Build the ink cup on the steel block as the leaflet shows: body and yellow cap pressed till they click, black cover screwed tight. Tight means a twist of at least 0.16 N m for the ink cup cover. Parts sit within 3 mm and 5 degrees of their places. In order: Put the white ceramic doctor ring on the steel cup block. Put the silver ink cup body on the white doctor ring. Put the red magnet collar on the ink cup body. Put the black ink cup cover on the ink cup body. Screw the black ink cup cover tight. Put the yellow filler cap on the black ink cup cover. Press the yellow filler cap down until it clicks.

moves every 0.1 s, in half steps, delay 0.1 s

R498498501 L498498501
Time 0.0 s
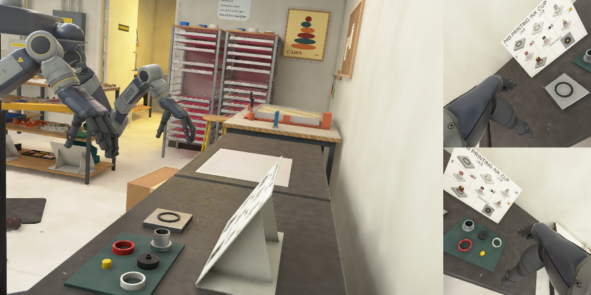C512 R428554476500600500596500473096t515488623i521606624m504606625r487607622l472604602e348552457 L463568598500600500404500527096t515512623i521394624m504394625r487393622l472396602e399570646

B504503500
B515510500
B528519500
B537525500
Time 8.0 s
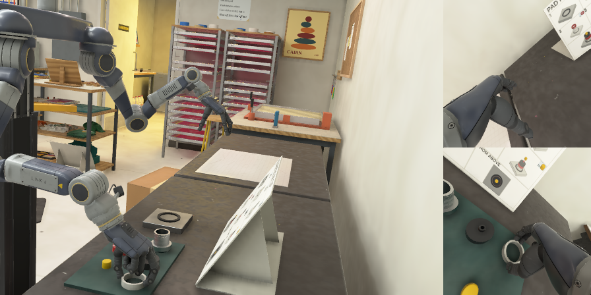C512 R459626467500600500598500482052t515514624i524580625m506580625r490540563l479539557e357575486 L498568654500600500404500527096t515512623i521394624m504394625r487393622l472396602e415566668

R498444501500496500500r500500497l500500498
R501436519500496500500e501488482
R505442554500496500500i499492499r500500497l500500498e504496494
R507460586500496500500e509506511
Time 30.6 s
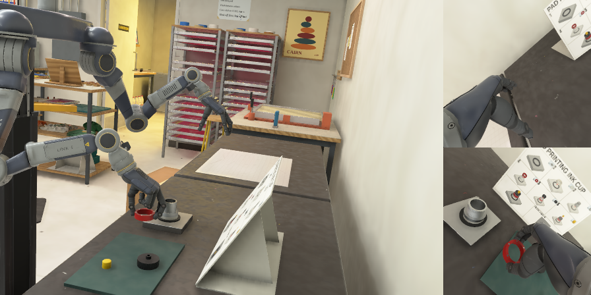C512 R454611530499600500600501499050t515514624i524579625m506579625r490541557l478541552e356582503 L498568654500600500404500527096t515512623i521394624m504394625r487393622l472396602e415566668

R534472583r499502499e595478479
R535470591e605474494
R536470593e606472506
R534472590e598470518
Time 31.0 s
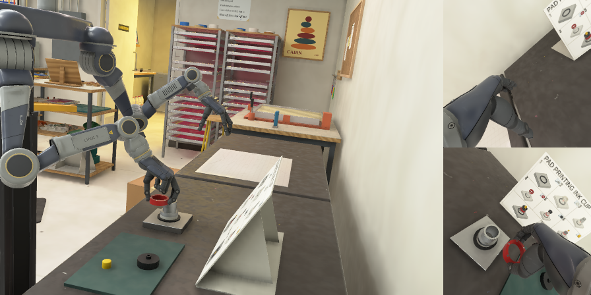C512 R462605548500600500600500499050t515514624i524579625m506579625r490543556l478541551e376578498 L498568654500600500404500527096t515512623i521394624m504394625r487393622l472396602e415566668

R527484576e575474525
R519500557e548482523
R508510531
R502512510
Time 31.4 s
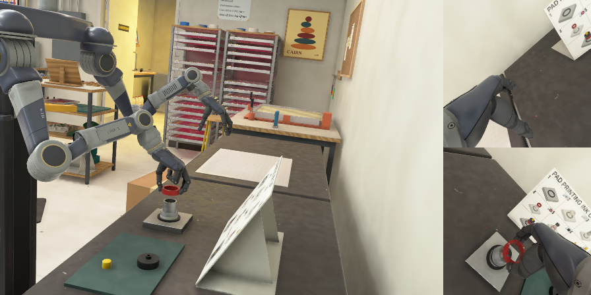C512 R468603563500600500600500500050t515514624i524579625m506579625r490543556l478541551e393573503 L498568654500600500404500527096t515512623i521394624m504394625r487393622l472396602e415566668

R498510501
R497506499
hold
hold
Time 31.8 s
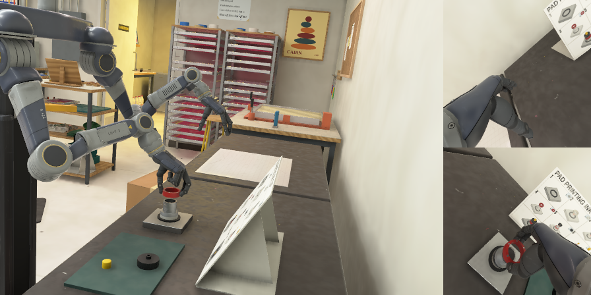C512 R468605564500600500600500500050t515514624i524579625m506579625r490543556l478541551e393573504 L498568654500600500404500527096t515512623i521394624m504394625r487393622l472396602e415566668

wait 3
R497496497
hold
hold
R501508497499500509500
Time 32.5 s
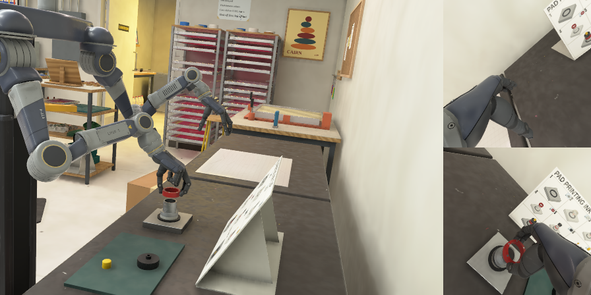C512 R468605563500600500600500500050t515514624i524579625m506579625r490543556l478541551e393573504 L498568654500600500404500527096t515512623i521394624m504394625r487393622l472396602e415566668

R503516497500500517500
R506516498501500519500t504533492
R506514498500500517500
R500510500500500511500
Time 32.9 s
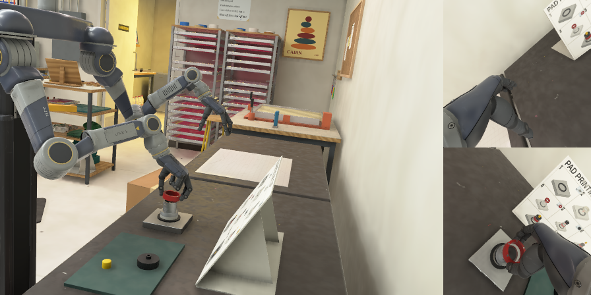C512 R469608563488599500599512500050t516514624i524579625m506579625r490543556l478541551e397571505 L498568654500600500404500527096t515512623i521394624m504394625r487393622l472396602e415566668

R496504500
R493502499
R492500497
R493500499
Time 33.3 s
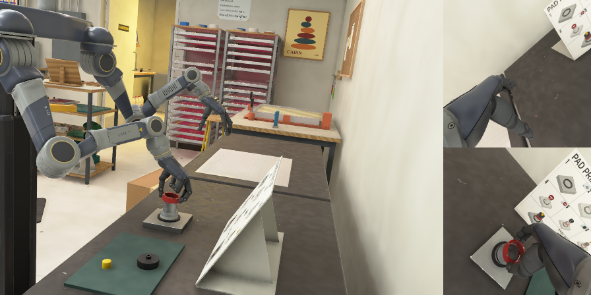C512 R468610563485599500599515500050t516514624i524579625m506579625r490543556l478541551e398570505 L498568654500600500404500527096t515512623i521394624m504394625r487393622l472396602e415566668

R493500499499500498500
R491500499500500494500
R491502499500500489500
R493504499500500485500
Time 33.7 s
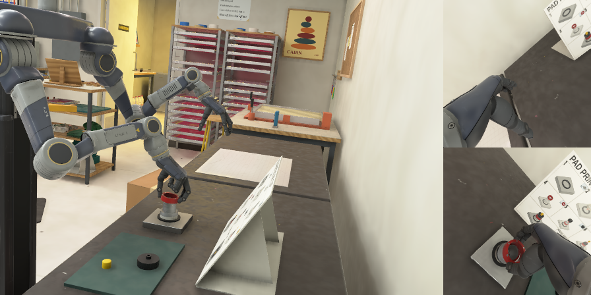C512 R468610563489599500599511500050t516514624i524579625m506579625r490543556l478541551e396571505 L498568654500600500404500527096t515512623i521394624m504394625r487393622l472396602e415566668

R495504498500500485500
R495508498499500487500
R497514499501500491500
R497518499500500496500
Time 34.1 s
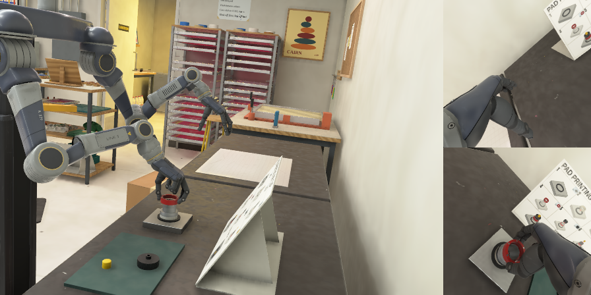C512 R467612563499600500600501500050t516514624i524579625m506579625r490543556l478541551e391574505 L498568654500600500404500527096t515512623i521394624m504394625r487393622l472396602e415566668

R497520499
R497520499e499500498
R497518499
R499516498
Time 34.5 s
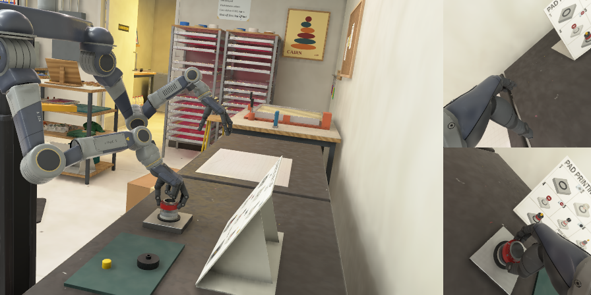C512 R467616563500600500600500500050t516514624i524579625m506579625r490543556l478541551e388576505 L498568654500600500404500527096t515512623i521394624m504394625r487393622l472396602e415566668

R499514498t501533492
hold
hold
hold
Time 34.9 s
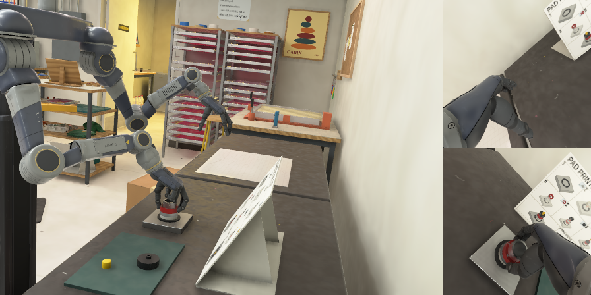C512 R468619563500600500600500500050t515514624i524579625m506579625r490543556l478541551e388576505 L498568654500600500404500527096t515512623i521394624m504394625r487393622l472396602e415566668

R497500499t501517497i499491499m500492498
Rt501500500i500500501m500499500
Rt500498500i500502500m500501500
Rt500498500i500503500m500503500
Rt500497500i500504500m500504500
Rt500492500i500507500m500508500r500499502l500499501
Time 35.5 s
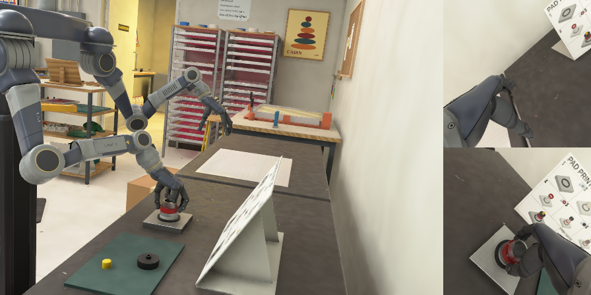C512 R468619563500600500600500500056t516511624i524581625m506581625r490543556l478541551e388576505 L498568654500600500404500527096t515512623i521394624m504394625r487393622l472396602e415566668

Rr501497503l501497503
Rt500496500m500504500r500499505l501498505
Rr500499503l501499503
Ri500501500r500501505l500500502
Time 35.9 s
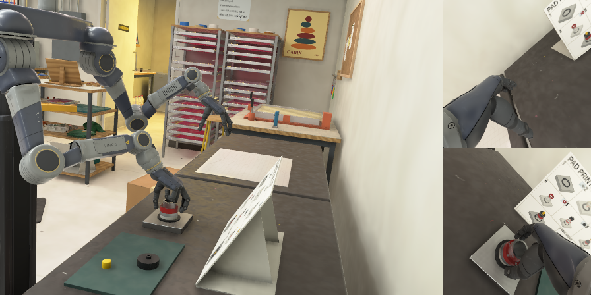C512 R468619563500600500600500500069t516504624i524588625m506588625r490541560l479539555e388576505 L498568654500600500404500527096t515512623i521394624m504394625r487393622l472396602e415566668

Rr500499505l500501503
Rr500499505
R497490499500496500500l501500503
R497478499500486500500l500500502
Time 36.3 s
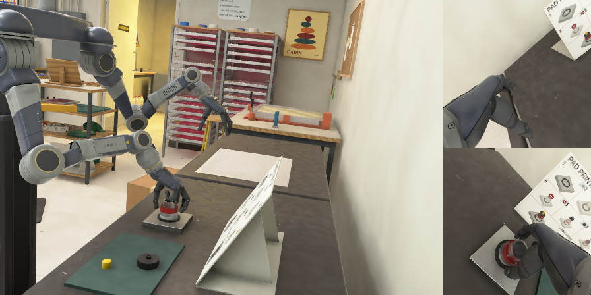C512 R467619563500600500600500500069t516505624i524588625m506588625r490540565l478540558e388576505 L498568654500600500404500527096t515512623i521394624m504394625r487393622l472396602e415566668

R498460496500478500500
R498442494502472499500l500500501
R496444469502468499500e500484459
R495462429500468500500e475486443
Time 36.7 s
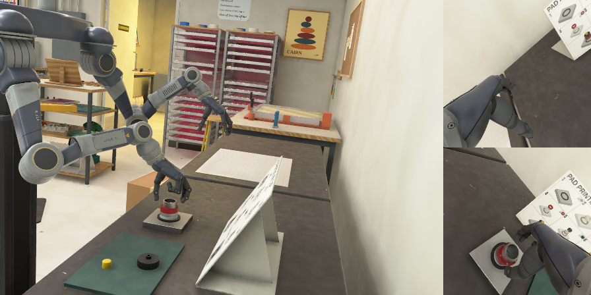C512 R467609562500600500598500518069t516505624i524588625m506588625r490540566l478539560e389574501 L498568654500600500404500527096t515512623i521394624m504394625r487393622l472396602e415566668

R493484399500468500500e454490441
R492502391500468500500e448490441
R491510389500468500500e453486443
R491512389500468500500e459480448
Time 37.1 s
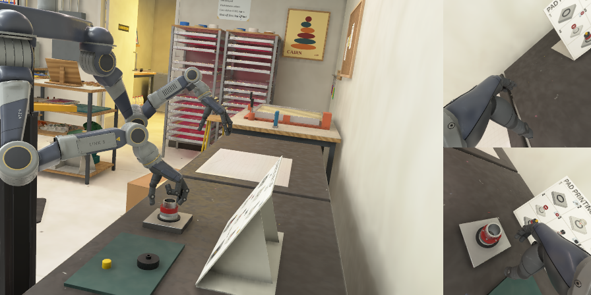C512 R466607541500600500591500541069t516505624i524588625m506588625r490540566l478539560e380572489 L498568654500600500404500527096t515512623i521394624m504394625r487393622l472396602e415566668

R492512391500468500500
R492514391500468500500
R492512391500468500500
R491512389500466500500
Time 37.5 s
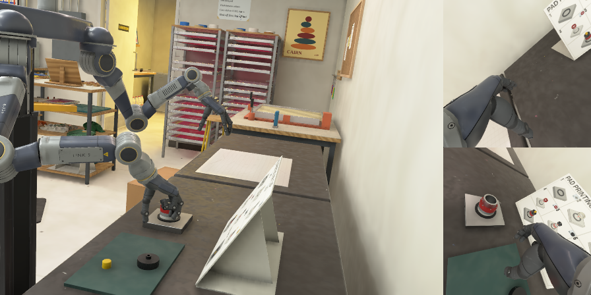C512 R465610517500600500579500561069t516505624i524588625m506588625r490540566l478539560e372567479 L498568654500600500404500527096t515512623i521394624m504394625r487393622l472396602e415566668

R492514395500466500500
R493516403500468500500
R493522425500470500500
R496532454500474500500
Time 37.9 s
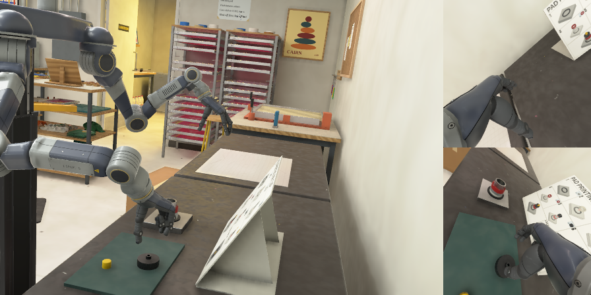C512 R464613494500600500562499579069t516505624i524588625m506588625r490540566l478539560e373562473 L498568654500600500404500527096t515512623i521394624m504394625r487393622l472396602e415566668

R497532477498480501500e527488498
R497522493498486501500e519490499
R497510499498492501500
hold
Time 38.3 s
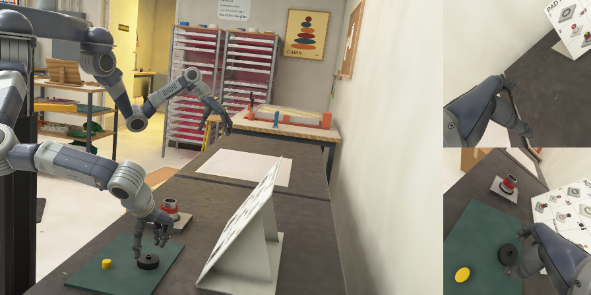C512 R463619490500600500550500586069t516505624i524588625m506588625r490540566l478539560e377559472 L498568654500600500404500527096t515512623i521394624m504394625r487393622l472396602e415566668

hold
R498512501
R498524501
R496530502
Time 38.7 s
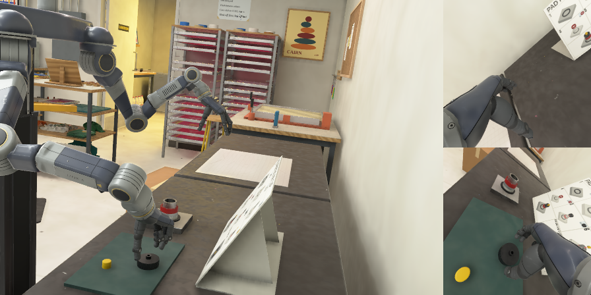C512 R463621490499600500550500587069t516505624i524588625m506588625r490540566l478539560e378560473 L498568654500600500404500527096t515512623i521394624m504394625r487393622l472396602e415566668

R496528502
R498522501
R498514501
R498506501
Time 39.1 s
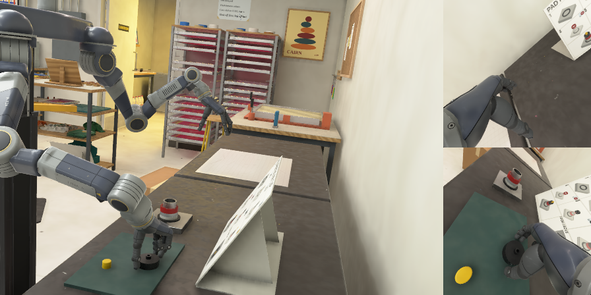C512 R463627490499600500550500587069t516505624i524588625m506588625r490540566l478539560e379561475 L498568654500600500404500527096t515512623i521394624m504394625r487393622l472396602e415566668

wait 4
R498500501
hold
hold
R498498501
hold
hold
Rt499505500i500495500m500495500
hold
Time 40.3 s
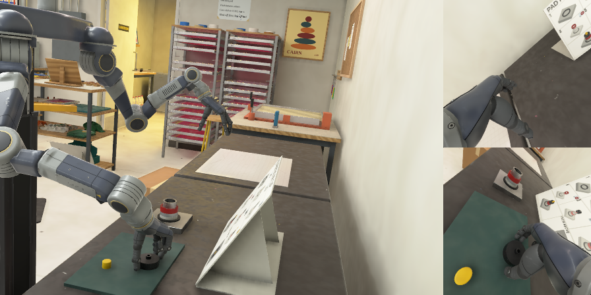C512 R463628491500600500550500587069t516505624i524588625m506588625r490540566l478539560e379562475 L498568654500600500404500527096t515512623i521394624m504394625r487393622l472396602e415566668

Ri500495500m500495500
Rt500504500i500495500m500495500
Rt500504500i500495500m500495500
Rt500504500i500495500m500495500
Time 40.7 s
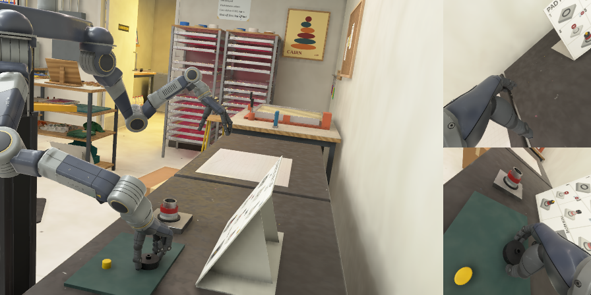C512 R463628491500600500550500587056t515510624i524581625m506581625r490540566l478539560e379562475 L498568654500600500404500527096t515512623i521394624m504394625r487393622l472396602e415566668

Rt500504500i500495500m500495500
Rt500499500i500495500m500499500
Rt500504500i500498500m500498500
Rt501516498i499494499m500493498r500501498l500500498
Rt502528495i499490498m500488497r500500497l501500497
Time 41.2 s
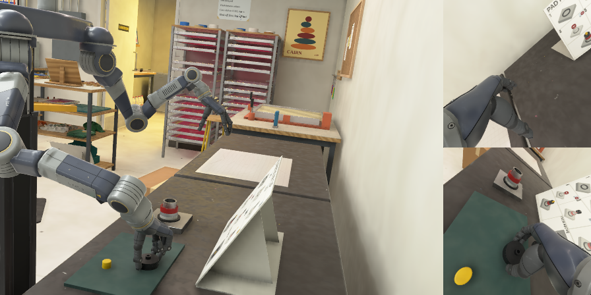C512 R463628491500600500550500587052t515511625i524577626m506578626r490540566l478539560e379562475 L498568654500600500404500527096t515512623i521394624m504394625r487393622l472396602e415566668

Rt502530494i498487498m500486496
R498494501499494498500t502530493i498484497m500484496r500500497l501501497
R498482501501484497500r500500497
R498466505502474499500l500500498
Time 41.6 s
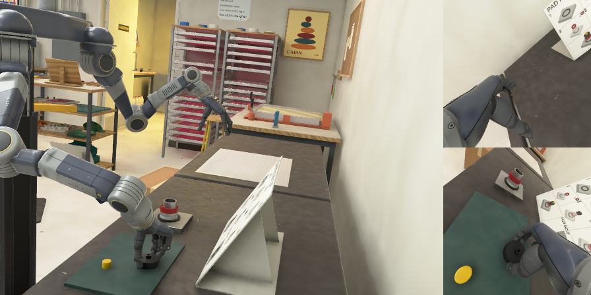C512 R463627491500600500547500588048t515514624i524577625m506577625r490540562l479540556e379561475 L498568654500600500404500527096t515512623i521394624m504394625r487393622l472396602e415566668

R499452513500468500500r500500497l500500498
R502448538500464500500e535470490
R503454570500464500500r500501497l500501498
R503462592498464501500
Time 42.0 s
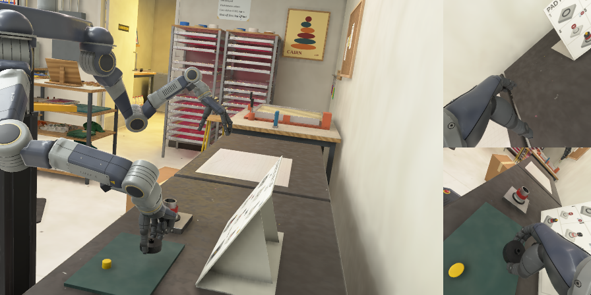C512 R464617497501600500524500597048t515514624i524577625m506577625r490540559l479540554e384557473 L498568654500600500404500527096t515512623i521394624m504394625r487393622l472396602e415566668

R503470598500464500500
R504472600501464502500r500501498l500501498e553484524
R505472602501464502500e559480528
R505474602500464500500e560482536
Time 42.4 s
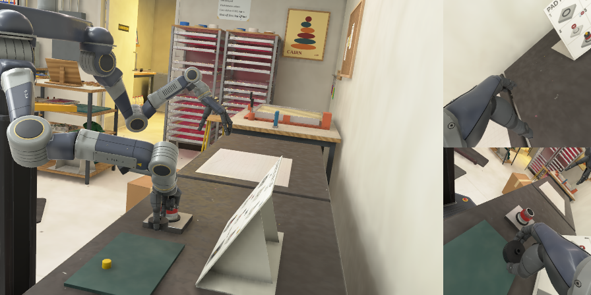C512 R465611518500600500497500600048t515514624i524577625m506577625r490541557l478541552e394554477 L498568654500600500404500527096t515512623i521394624m504394625r487393622l472396602e415566668

R504474600502464499500r499501499e559482543
R504474600502464499500e561480549
R504474600500464500500e562478557
R503474598500464500500e561476566
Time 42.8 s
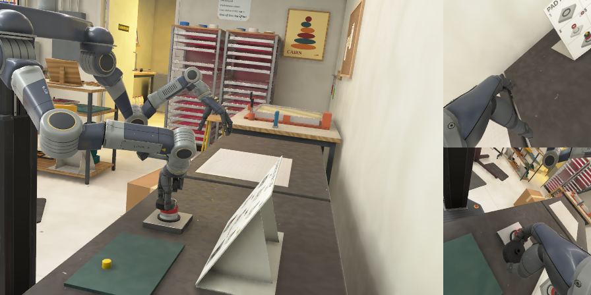C512 R466605541500600500469500595048t515514624i524577625m506577625r490542556l478542551e407550485 L498568654500600500404500527096t515512623i521394624m504394625r487393622l472396602e415566668

R504474594502464499500e557472570
R502484579502468499500
R500496563500472500500
R499506539500478500500
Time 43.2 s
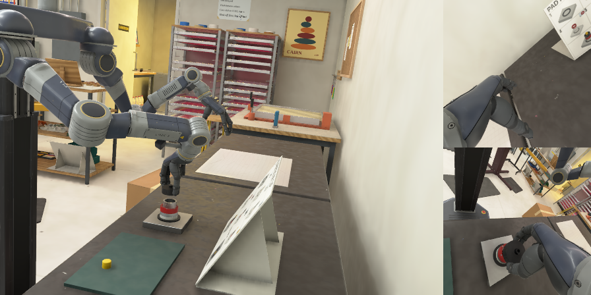C512 R468601560500600500446500584048t515514624i524577625m506577625r490542556l478542551e419544500 L498568654500600500404500527096t515512623i521394624m504394625r487393622l472396602e415566668

R498510516502486499500
R498510501501492497500
R497508497
R497506499
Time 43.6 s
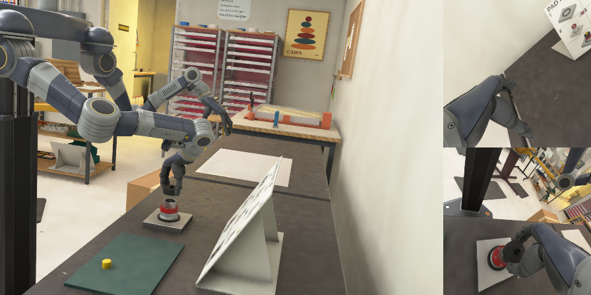C512 R468604564500600500438500578048t515514624i524577625m506577625r490542556l478542551e422543507 L498568654500600500404500527096t515512623i521394624m504394625r487393622l472396602e415566668

R497504499500500500500
hold
hold
hold
hold
